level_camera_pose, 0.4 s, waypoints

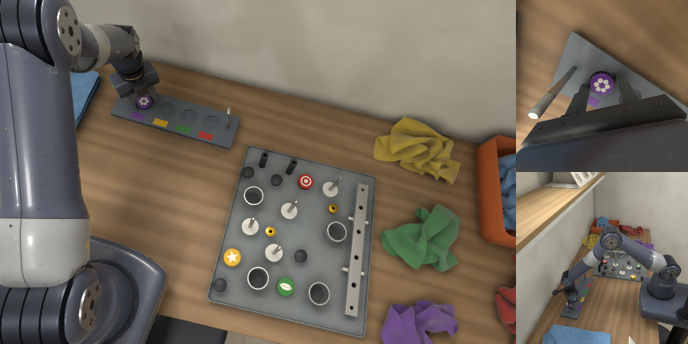R -251 782 530, 0 100 0, 84 0 55, 52. Base. Camera 812, 10 92 38, 99 -11 0
R437696382500600500584500555052 B500500500

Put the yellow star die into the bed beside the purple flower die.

R438691381500600500583500555052
